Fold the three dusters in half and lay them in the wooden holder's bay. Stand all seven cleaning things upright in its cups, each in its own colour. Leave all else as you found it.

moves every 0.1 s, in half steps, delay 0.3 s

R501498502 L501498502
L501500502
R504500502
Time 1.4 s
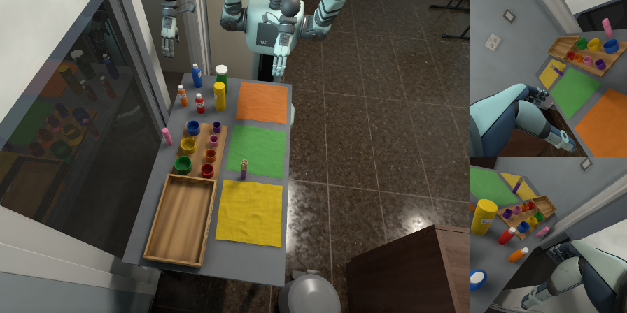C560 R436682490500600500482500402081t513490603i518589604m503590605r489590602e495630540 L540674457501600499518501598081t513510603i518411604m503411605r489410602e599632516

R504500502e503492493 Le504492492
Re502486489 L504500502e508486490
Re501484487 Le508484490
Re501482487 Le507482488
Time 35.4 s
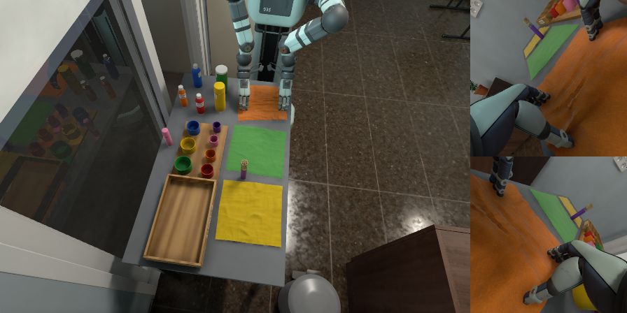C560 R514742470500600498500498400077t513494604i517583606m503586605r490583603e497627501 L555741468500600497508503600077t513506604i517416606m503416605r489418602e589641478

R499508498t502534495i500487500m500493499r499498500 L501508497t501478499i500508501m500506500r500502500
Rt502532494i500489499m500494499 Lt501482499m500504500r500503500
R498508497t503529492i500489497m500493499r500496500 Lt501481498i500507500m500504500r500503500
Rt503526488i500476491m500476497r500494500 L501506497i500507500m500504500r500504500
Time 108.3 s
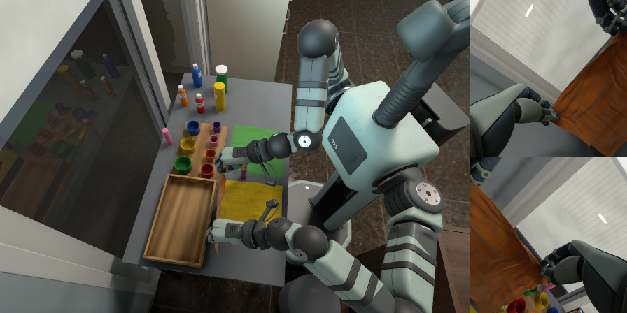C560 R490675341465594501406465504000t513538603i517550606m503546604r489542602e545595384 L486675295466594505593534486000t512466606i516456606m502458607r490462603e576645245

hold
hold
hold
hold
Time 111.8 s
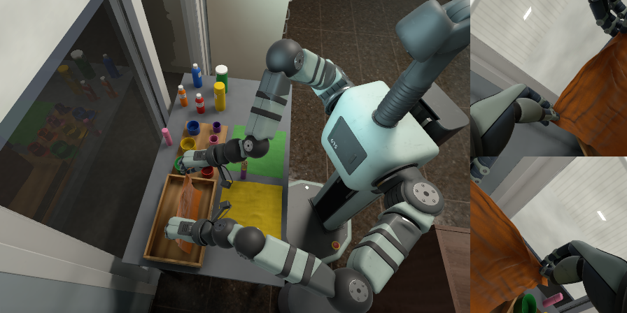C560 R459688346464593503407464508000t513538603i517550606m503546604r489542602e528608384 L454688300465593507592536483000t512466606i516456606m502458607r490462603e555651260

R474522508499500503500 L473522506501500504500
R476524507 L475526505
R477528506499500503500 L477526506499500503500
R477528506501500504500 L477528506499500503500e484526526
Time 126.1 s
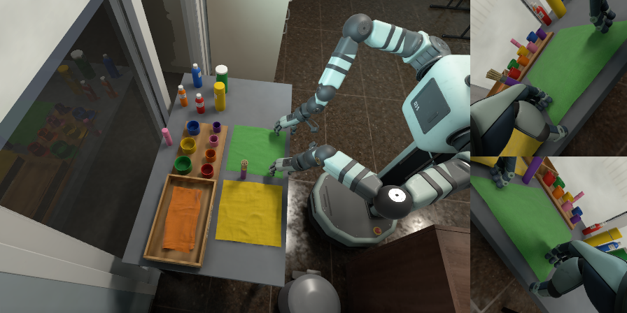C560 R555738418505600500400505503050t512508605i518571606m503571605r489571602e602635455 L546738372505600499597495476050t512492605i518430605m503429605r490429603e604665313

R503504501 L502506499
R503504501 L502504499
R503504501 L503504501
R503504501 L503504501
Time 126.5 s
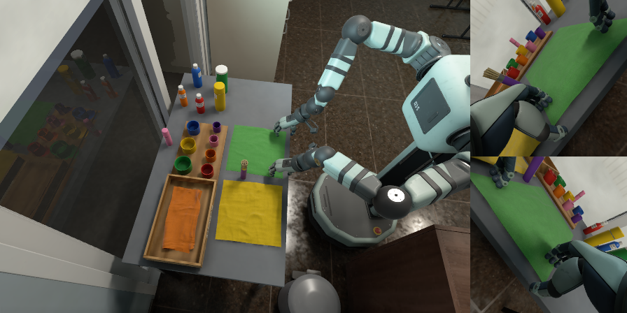C560 R555740419505600500400505503050t512508605i518571606m503571605r489571602e602636455 L547740372505600499597495476050t512492605i518430605m503429605r490429603e604666313

R503504501 L503506501
R503506501
hold
L503506501
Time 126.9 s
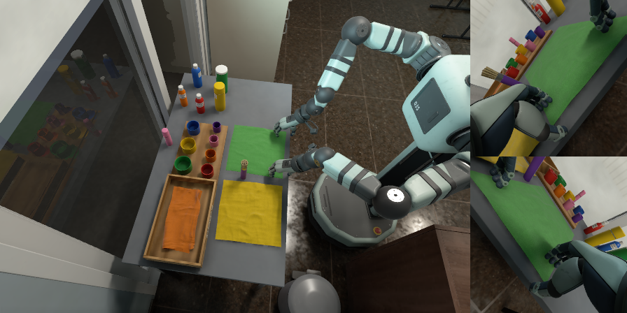C560 R556741418505600500400505503050t512508605i518571606m503571605r489571602e602637454 L546740372505600499597495476050t512492605i518430605m503430605r490429603e605667313

L504506499
R506504501 L507506500m500499501
R511504502 L513506501
R516504502 L520506501
R521504503 L524506500m501501501
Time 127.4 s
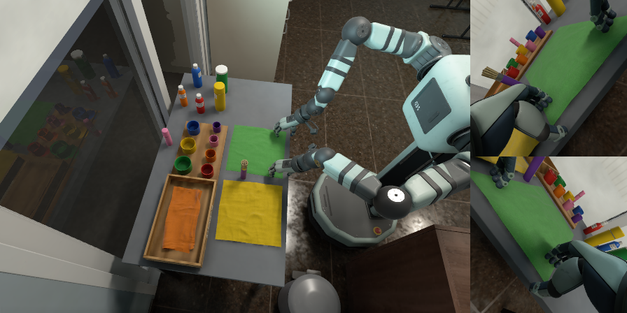C560 R555741418504600500400504504050t512508605i518570605m503570605r489571602e602637454 L547741372504600499597496476050t512492605i518430605m503429605r490429603e605667313

R524504503 L527506501
R526504502i500498499m500495500 L528506503m502507501
R526504502i500499500m500494500 L530506501m502509500
R526504502m500493500 L530506501m501511500
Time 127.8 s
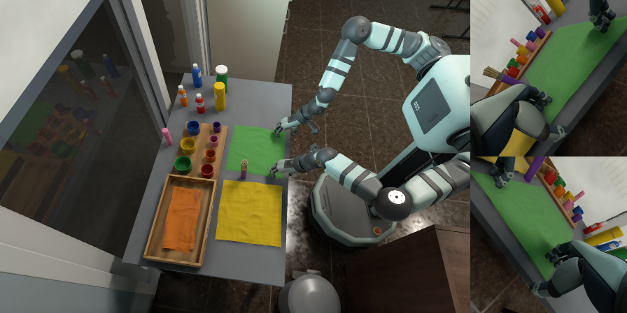C560 R558741418504600500400504503053t512508605i518572606m503575605r489571602e602636455 L549740372504600499597496476054t512492604i518429605m502423605r490429603e605667311

R524504503m500492500 L529506500m501512500
R524504503m500492500 L527506501m501511500
R524504503m500492500 L527506501m500511499
R524504503m500492500 L527506501m500510499
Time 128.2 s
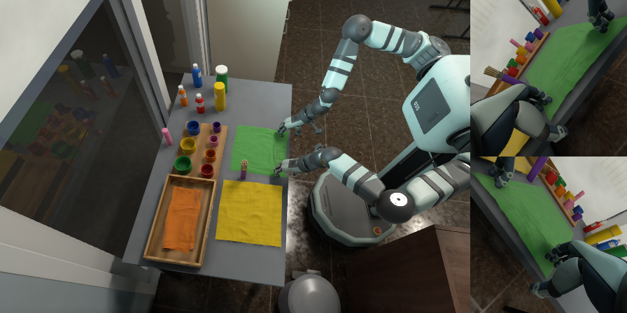C560 R561741419504600500400504503052t512508605i518571605m503574605r489571602e602635455 L553740372504600499597496476052t512492604i518429605m504425606r490429603e606667309

R523504501 L526504499
R520504501 L523504499
R517504500m500494499 L516504499
L512504499m500503500
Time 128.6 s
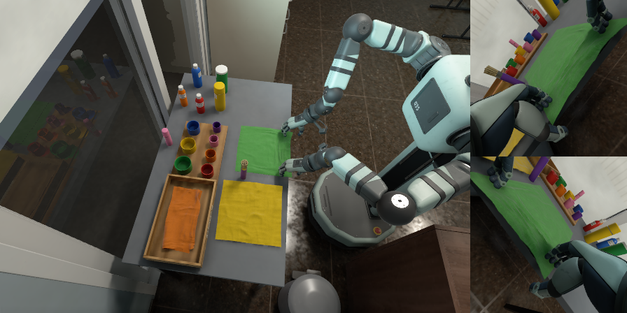C560 R565741419504600500400504503050t512508605i518570605m503571605r489571602e603635455 L558740372504600499597496476049t512492604i518429605m504432605r490429603e607667308

R508504502 Lm500502500
Lm500501500
Rm500503501 Lm500501500
Ri500498500m500505501 Lm500501500
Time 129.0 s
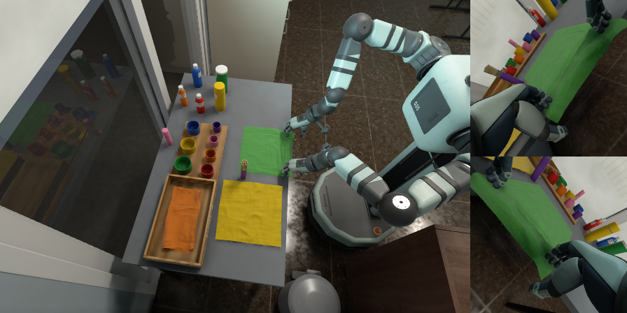C560 R567741419504600500400504503048t512508605i518571605m503567605r489571602e603634455 L560740372504600499597496476049t512492604i518429605m504433605r490429603e607667308

R506506501501500504500m500505501 L506506498501500504500m500499500
R507508500502500518500m500505500 L511508498505500518500
R509508499503500529500t501499500m500506500r500501500 L514508495507500529500t500501500i500499500m500498500
R509508499502500532500m500507501 L514508495510500532500m500498500
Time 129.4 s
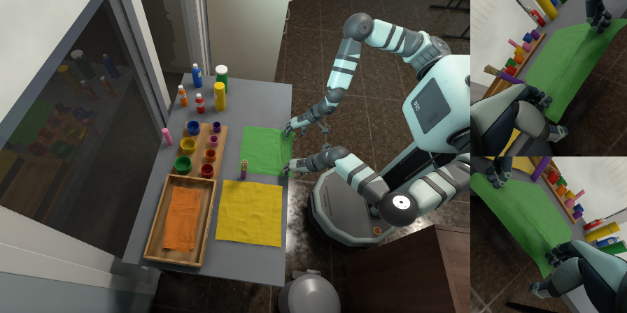C560 R567741419502600500400502504049t512508605i518572605m503567605r489571602e603635455 L560741372503600499597497476049t512492604i518429605m504432605r490429603e607667307

R506508498502500532500m500506501 L509508496509500530500
R504508499502500532500i500501500m500501500 L506506498509500530500m500499500
R503508501501498530500i500501500m500499500 L503506501509500530500
R503508501501498530500m500498500 L500506500509498530500
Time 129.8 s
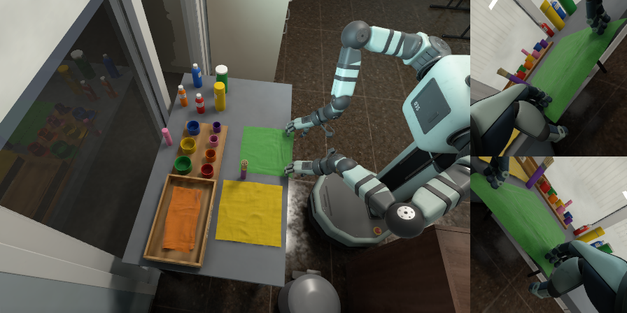C560 R568743419480598501402480504052t513507605i518570605m503573605r489572602e601641449 L561742372481598505595520476051t512493604i518429605m504429605r490429603e612671300

R501508502501500530500i500499500m500500499r500499500 L500506500507498532500t500499500i500501500e491520523
R507512493500498529500t500505500i500497500m500499500r500495500e504622548 L498504501507500532500
R505510497500498529500t500501500i500499500r500498500e520634597 L498504501509500530500m500501500
R500510510502500532500m500498500r500501500e531610581 L497504502509500530500
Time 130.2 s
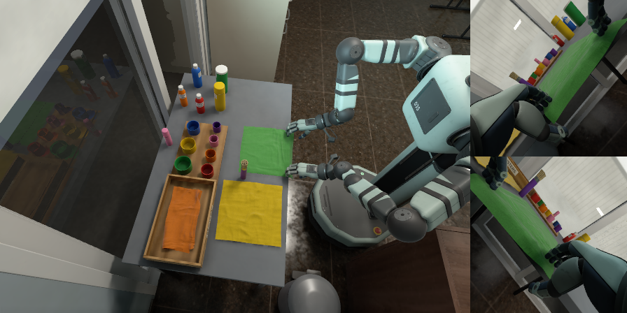C560 R567744419459591501409459503052t513507605i518571605m503572605r489572602e599655445 L561744372460591510589541478052t512493604i518429605m504429605r490429603e613674301

R496506512504502527500t500501500i500499500m500497500r500501500e520556533 L495502503508500526500t500498500i500502500m500503500r500502500
R495500503501500516500t500504500i500497500m500499500r500497500e503510498 L494498502504498517500t500495500i500503500m500501500r500506500
R491496501500500507500t499500500i500499500r500499500 L491498501503498508500t500499500i500501500r500501500
R488496501501500504500t500502500i500498500m500497500r500498500e491478480 L489496502502500503500t500497500i500503500m500503500r500502500
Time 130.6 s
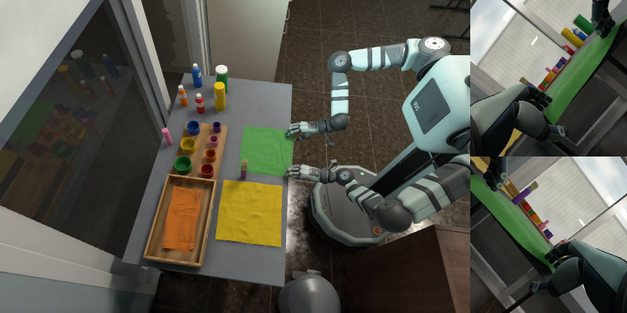C560 R566746419441581502419441503049t513509605i518570605m503571605r489570602e604677461 L559745372443581514578559480050t512492605i518430605m504430605r490429603e611682309

R489498502t500505500i500497500m500498500r500495500e494476480 L489496505502500503500t500495500i500503500m500502500r500503500
R489496502501500504500t500501500i500499500m500499500r500499500e492480481 L489496505501500504500t500499500i500501500m500501500r500501500
R492496503t500502500i500498500m500497500r500498500 L492498503t500498500i500502500m500503500r500502500
Rt500505499i500497500m500498500r500497500 Lt500495499i500503500m500502500
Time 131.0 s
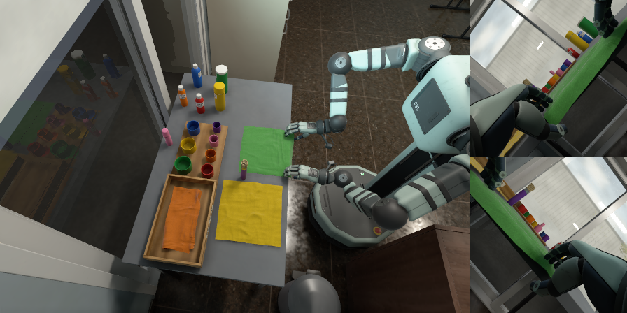C560 R563745419438578502422438502043t513512605i518567605m504568605r489567602e603674458 L557745373439578515576562481043t513488605i517433605m504432605r490433603e610683310

Rt500501500i500499500m500499500r500499500 Lt500499500i500501500m500501500
Ri500499500m500498500 Lt500499500i500501500r500502500
Lt500502500m500501500r500500499
Lt500501500
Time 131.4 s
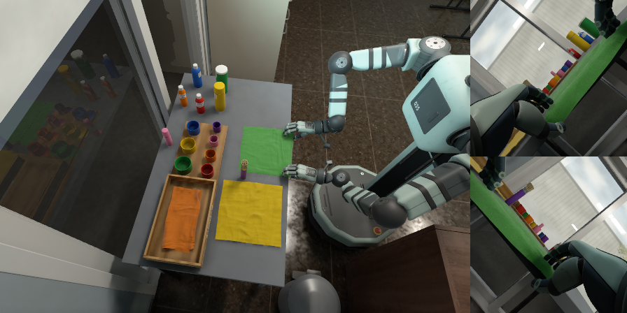C560 R562745420437577502423436502038t513515605i518565605m504565605r489565602e602673457 L555745373439578515575563481038t513485604i517435605m504434605r490435603e610683311

hold
R504500499
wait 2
L504500502501500502500t500502500i500498500m500499500r500499500
L506500501m500498500r500498500
L507500500t500505500i500495500m500495500r500496500
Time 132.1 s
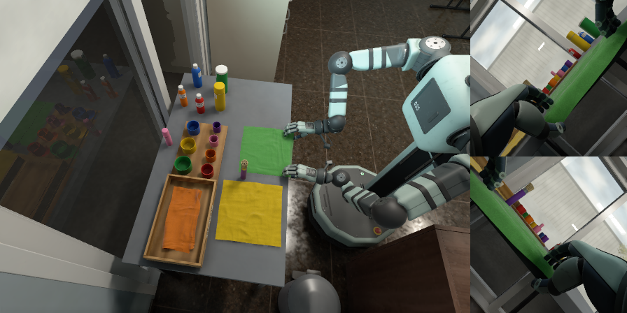C560 R562745419437577502423436502038t513514605i518564605m504565605r489565602e602673457 L555745373439578515575563481038t512486604i517435605m504435605r490435602e610683311

L507500500t500502500i500499500m500498500r500498500
L507502500499500503500t500504500i500496500m500496500r500496500
Lt500502500i500499500m500499500r500499500
L507500500t500505500i500495500m500496500r500496500
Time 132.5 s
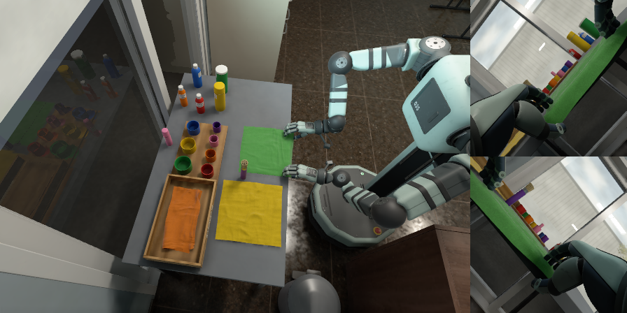C560 R562745419437577502423436502038t513514605i518565605m504565605r489565602e602673457 L556745373438577515575564482044t512489604i517432605m504432605r490432602e611684311

L506502501t500505500i500495500m500495500r500495500
L498502501
L489498502
L488496503
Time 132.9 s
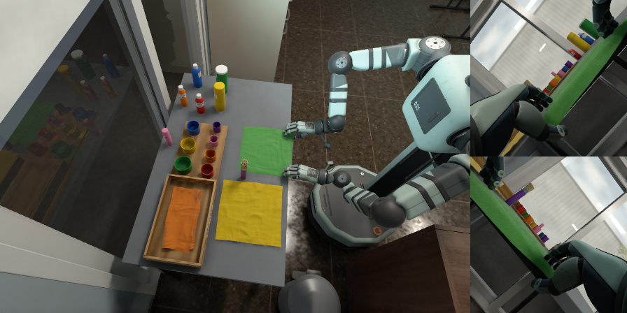C560 R562745419437577502423436502038t513514605i518565605m504565605r489565602e602673457 L557746373437577515574564481051t512493604i518429605m504429605r490429602e611685312

L488498503
L486498505
Rm499500500 L486498505
hold
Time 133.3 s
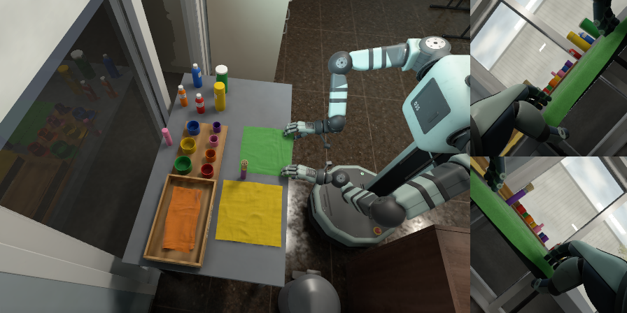C560 R562745419437577502423436502038t513514605i518565605m504565605r489565602e602673457 L555746373437576515574564482057t512495604i518426605m504425605r490425602e610684312

hold
L503498501
hold
Rt500501500i500498500m501498500r500498500 Lt501498500i500502500m500502500r500502500
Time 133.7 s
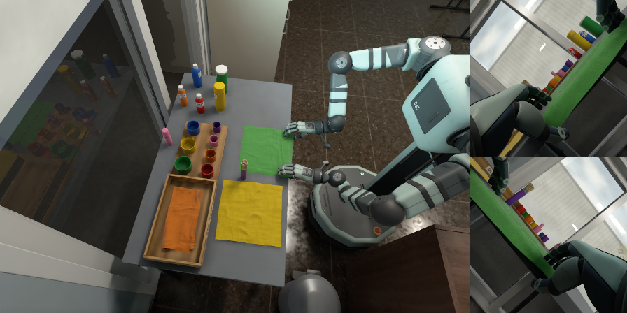C560 R562745419437577502423436502038t513514605i518565605m503565605r489565602e602673457 L552746374437576515574564482057t512495604i518426605m504425605r490425602e610683312

R504498502t500504500m501499500r500495500 L503496501t501496500i500501500m500501500r500505500
R506496501t500502500r500498500 L506496501t501490500i500504500m500502500r500506500
R506496498r500498500 L507496500t500497500i500502500m500503500r500502500
R506496498t500507499i500496500m500497500r500496500 L507496500t500498500m500501500r500502500
R504494499t500501500i500498500m500498500r500498500 L506494498t500493499i500505500m500503500r500504500
R504494499t500503500i500496500m500496500r500498500 L506494498t500498500i500503500r500503500
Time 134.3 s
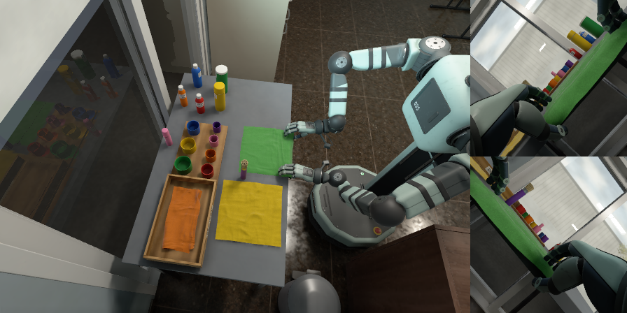C560 R562745419437577502423437502034t513517605i518563605m504564605r489562602e602673458 L553745374437576515574564481048t513489604i517429605m504428605r490430602e610683312

R506494498t500502500m500499500r500497500 L507494500t500498500i500505500m500505500r500504500
Rt500508498i500495499m500498499r500496500 L507494500t500499500i500505500m500505500r500504500
R504496499t500502500i500497500m500497500r500498500 L507494500t500497500i500505500m500505500r500504500
R504494499t500502500i500496500m500495500r500498500 L507494500t500496500i500505500m500505500r500504500
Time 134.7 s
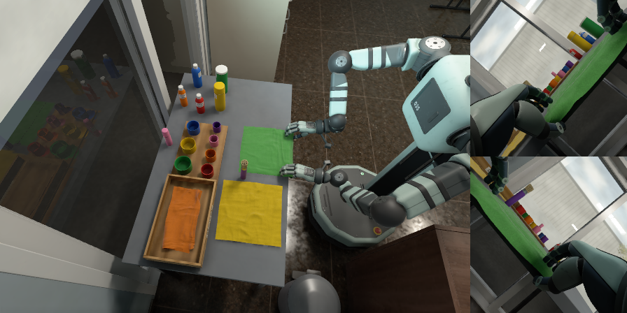C560 R563744419437577502423437502027t513520605i518559605m504561605r489558602e603674459 L554744373437576515574564481042t513486604i517433605m504431605r490434602e610683312

L507494500i500505500m500505500r500504500
R507496500t500502500m500499500r500497500 L509494499t500497500i500505500m500505500r500504500
R507496500t501510497i500494498m500498499r500496500 L509494499t500497500i500505500m500505500r500504500
R506494498t501517495i500490497m500496499r500496500 L507494500t500497500i500505500m500504500r500504500
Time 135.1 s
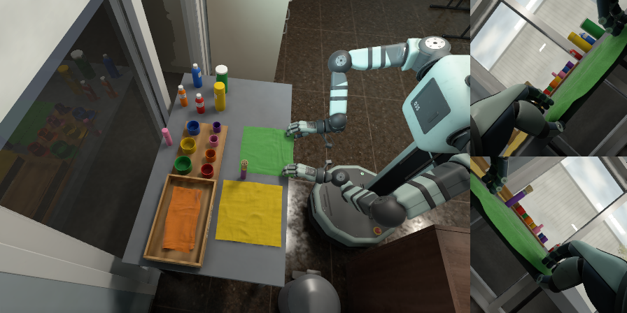C560 R563744419437577502423436502019t513524604i518555605m504556605r489555602e603674460 L555743373437576515574564481032t513483604i517439605m504437605r490439602e610682311

Rt501517494i500491497m500495498 L507494500t499497500i500504500m500505500r500504500
R504496499i500494498m500496499r500498500 L507494500t499497500i500504500m500504500r500504500
R504496499i499495498m500497499r500498500 L509494499t500496500i500504500m500505500r500504500
R506496498t501506498i499494499r500498500 L509494499t500495500i500505500m500505500r500504500
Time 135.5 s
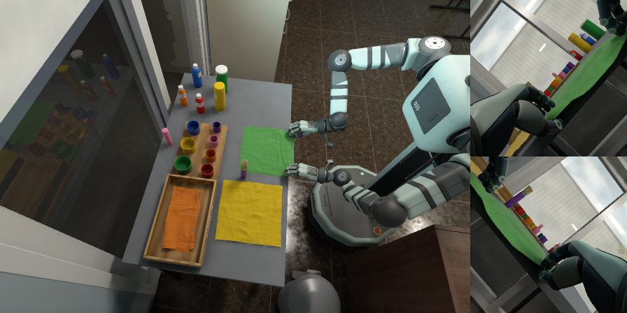C560 R564743419436577502423436502001t514537601i518548603m504553604r489551603e603675461 L556742373437576515574564481023t513480604i517445605m504443605r490444602e610682311

R506494498499500503500t501507498m500498500r500498500 L507494500i500504500m500505500r500504500
Ri500493498r500498500 L507494500t500496500i500505500m500505500r500504500
R504494499t501508497i500492497m500497500r500497500 L507494500t500496500i500506500m500505500r500504500
Rt501509497i500491497 L507494500t500496500i500506500m500505500r500504500
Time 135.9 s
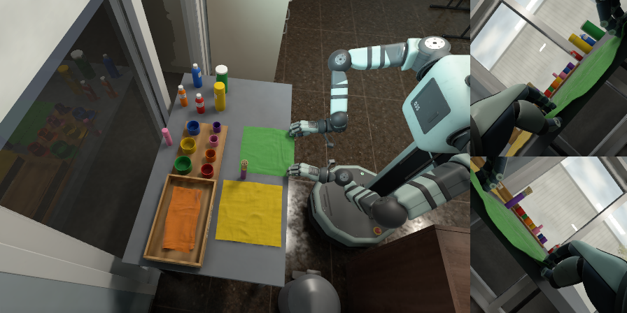C560 R564742419436577502423436502000t513538601i517548604m504550603r489549603e604676462 L557742373437576515574564481012t513475604i517450606m504449605r490449602e610682311

R504496499 Lt500496500i500507499m500505500r500504500
Rt501509496m500498499r500499500 Lt500496500i500507498m500505500r500504500
Rt501510495i499490496m500497499r500498500 Lt500496500m500505500r500504500
Lt500495500m500505500r500505500
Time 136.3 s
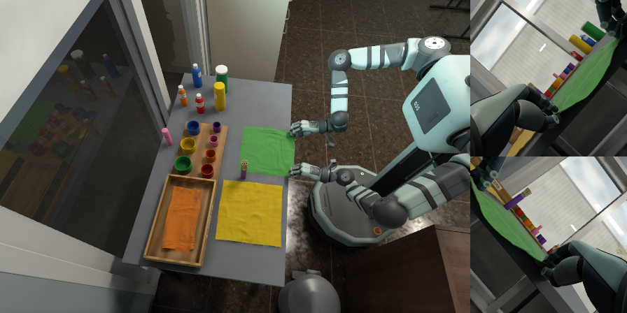C560 R565741418436576502424436502000t513539601i518547605m504548604r489546603e604676463 L558741373437576515574564481002t513470604i517457606m504455605r490454602e610682310

Lt500494500m500504500r500505500
Lt500493499r500504500
Lt501490497i499505498m500504498
Lt502482493i499510496m500507496
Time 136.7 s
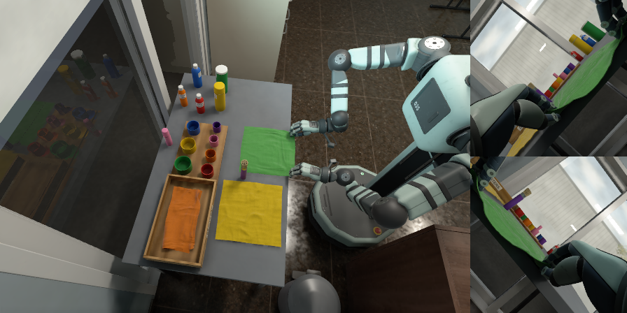C560 R565741418436576502424436502000t513539601i518547605m503547604r489544603e604676463 L558741373437576515574564481000t513469606i518459605m504459606r490459602e610682310

Lt502476489i498514493m501508495r500501500
Lt502477490i498514494
hold
hold
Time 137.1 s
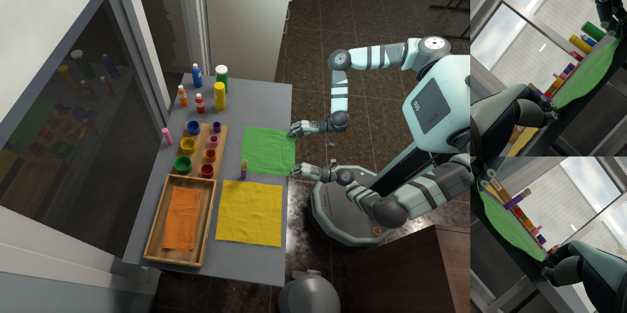C560 R565741418436576502424436502000t513539601i518547605m503547604r489544603e604676463 L558741373437576515574564481000t513466605i519459605m503462605r490461602e610682310

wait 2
R503490501501502497500e497486507 L503490501501500497500
R501478502501502494500 L501478502501500494500
R499460503499500491500 L499464503499500491500
R498448504498500487500 L498454504497500488500
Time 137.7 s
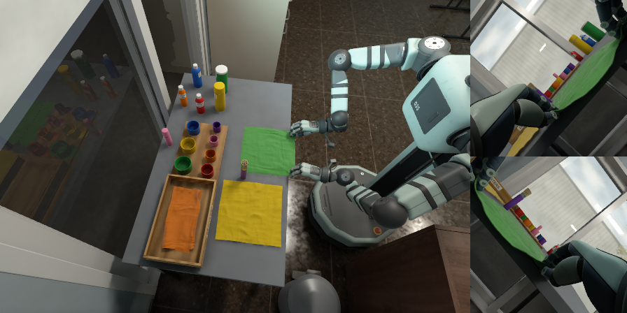C560 R565741418436577502423436502000t513539601i518547605m503547604r489544603e604675464 L558741373438577515574564481000t513466605i518459605m505462605r490462602e610681310

R491440504499500484500 L495446506495500486500
R486440505499500484500 L488444508497500485500e511444456
R479440505499500484500t501510496e517478546 L484444508497500485500e521458457
R477444506499502484500e519494543 L481450508496500483500e519476460
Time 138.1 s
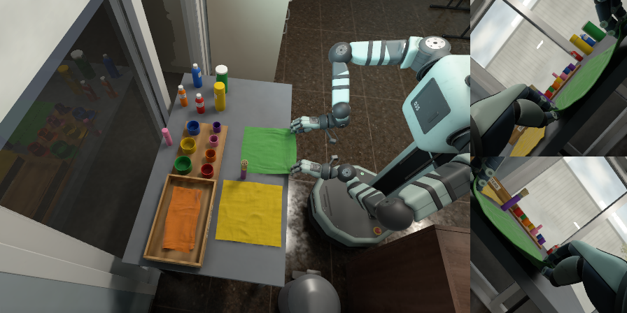C560 R564733419442582502419442503000t513539601i518547605m503547604r489544603e605670473 L557733373443581514579558481000t513466605i518459605m505462605r490462602e609670305

R475444505499500484500e515498526 L477452509494500485500
R473446506499500484500i499489496m500497499e500480507 L475456505494500485500
R470442506499502484500e487448495 L475454505496500483500
R470440506499502484500e487426495 L473450506496500483500
